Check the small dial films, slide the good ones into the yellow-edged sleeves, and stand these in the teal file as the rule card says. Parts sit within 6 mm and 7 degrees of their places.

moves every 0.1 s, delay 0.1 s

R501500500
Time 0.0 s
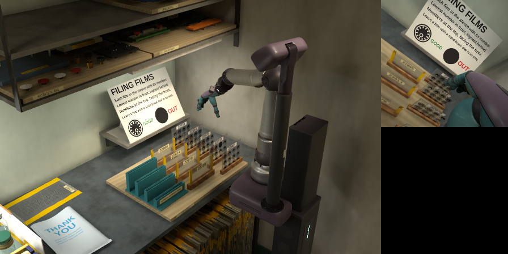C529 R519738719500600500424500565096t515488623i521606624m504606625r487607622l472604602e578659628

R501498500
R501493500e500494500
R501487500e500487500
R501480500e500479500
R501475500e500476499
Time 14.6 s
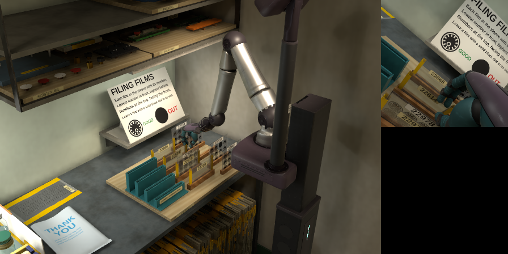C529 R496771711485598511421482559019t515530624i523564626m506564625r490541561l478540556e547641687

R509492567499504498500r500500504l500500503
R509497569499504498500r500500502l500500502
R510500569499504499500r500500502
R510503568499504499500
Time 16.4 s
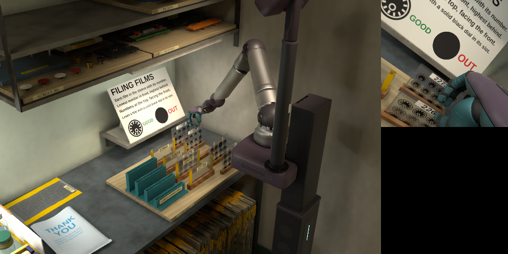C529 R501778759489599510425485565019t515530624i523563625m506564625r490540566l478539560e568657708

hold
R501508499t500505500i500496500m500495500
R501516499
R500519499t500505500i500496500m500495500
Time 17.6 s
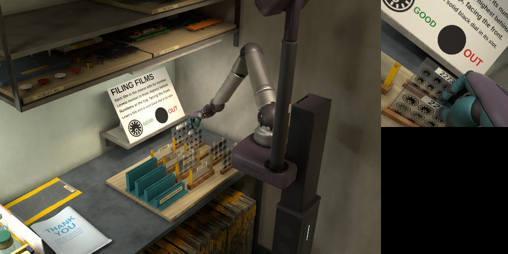C529 R501785759489599509425485565000t515541624i524552625m506553625r490540565l479539559e566662710

R500482499t506543474i495482489m498480487
R500469499t506540475r500500497l501500497
R499461496r500500497l501500497
R492455484i495481490
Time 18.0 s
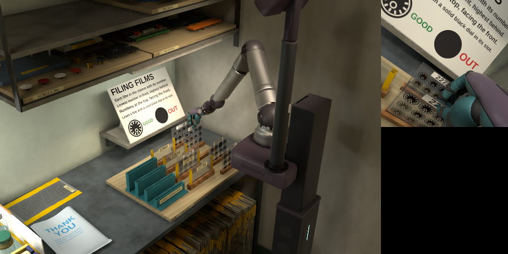C529 R501774758489599510425485565000t515544623i524553625m506553625r490540561l479539555e568656707

R484454470501500500500t506538476r500500497l500500498
R477457457502501499500r500501497l500500498
R475461451504502497500
R474465448506502496500i496480489m498480487r500501498l500501498
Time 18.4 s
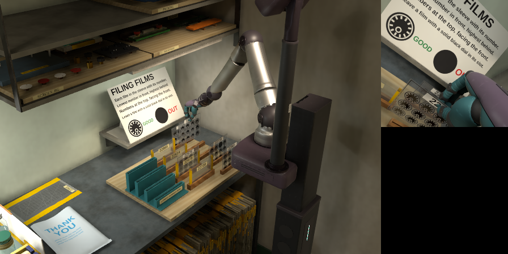C529 R493760744491599513426485565000t515544623i523553625m506552625r490541558l479539553e558640692

R474466447507502496500
R475468445507502496500
R476471444506502497500r500501499l500501499e464478424
R477480443505502498500e471486431
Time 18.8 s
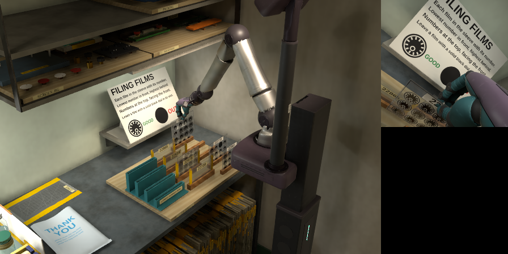C529 R485750727495598520426482565000t515544623i524553625m506553625r490541557l479540552e542630666

R479492445
R484506457i495480490r499501499l500501499
R490514473500500499500
R497513488
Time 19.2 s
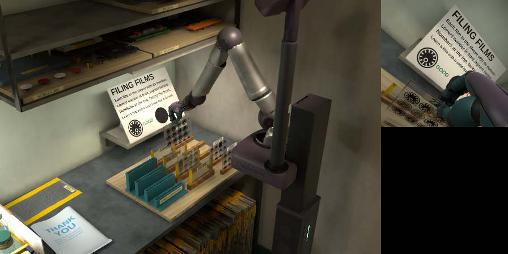C529 R479750711496597523427482566000t515544623i523554625m506552625r490542556l478542551e534629650

R500507496
hold
Ri496478489r500501500
hold
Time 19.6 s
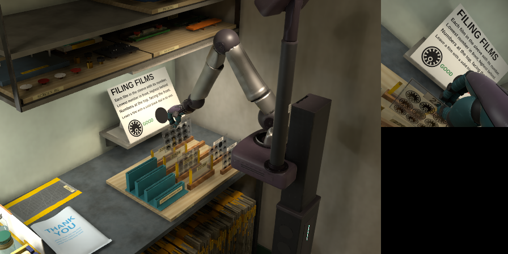C529 R479752710496597522427482566000t515544623i523554625m506552625r490542556l478542551e533630650

hold
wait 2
R502499501
hold
hold
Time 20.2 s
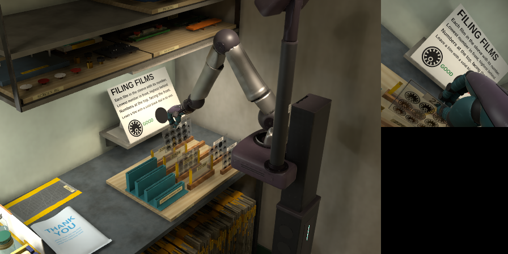C529 R479752710496597522427482566000t516544623i524554625m506552625r490543556l478542551e533630650

hold
R503503499500496500500
R503506499500493500500
R503509500499493500500
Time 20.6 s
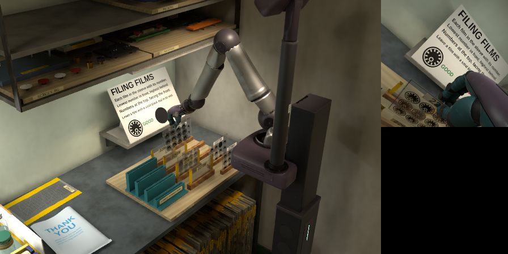C529 R479753710496597522424482563000t516544623i524554625m506552625r490543556l478542551e534630653

R501509501
R498506503
R495504505
R495506505500499500500
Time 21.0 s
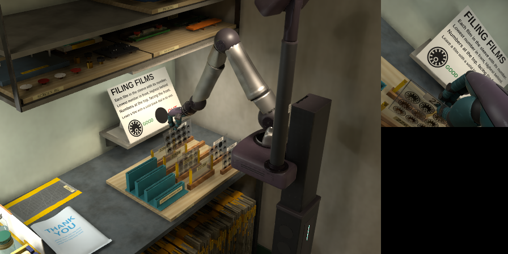C529 R478756711495598521422483560000t516544623i524554625m506552625r490543556l478542551e533631657

R497509503500498500500
R500508502
R501504501500498501500
hold
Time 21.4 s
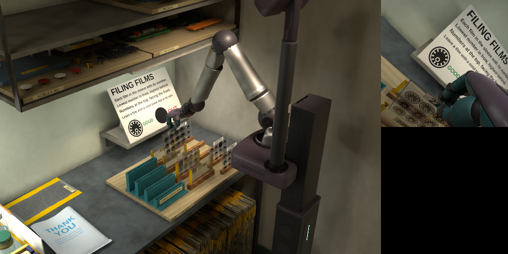C529 R477758712494598521421483559000t516544623i524554625m506552625r490543556l478542551e532633660

hold
hold
R499503498499499500500
R497507497
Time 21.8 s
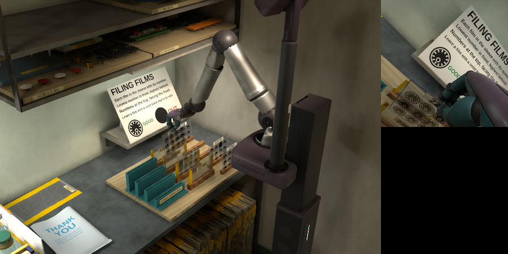C529 R477759712494598521420483558000t516544623i524553625m506552625r490543556l478542551e532634661

R497509497498498501500
R498508498497499502500
R502508501496499503500t506537477i495478488m498480488
R505509504495500504500
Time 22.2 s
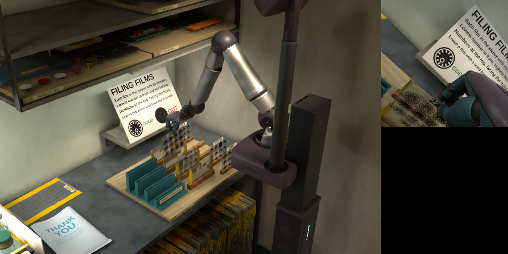C529 R476762711492598518420483557000t516544623i523554625m506552625r490543556l478542551e532636665

R509512507495500505500
R510517509494500505500
R508525507495500504500
R505532504497500503500
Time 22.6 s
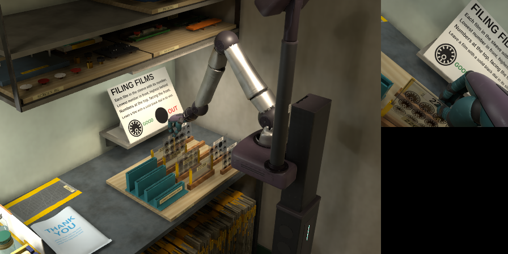C529 R478768713487599511421483558000t516544623i522554625m507552625r490543556l478542551e535640676

R502538501
R501540499
R501535499
R502526500
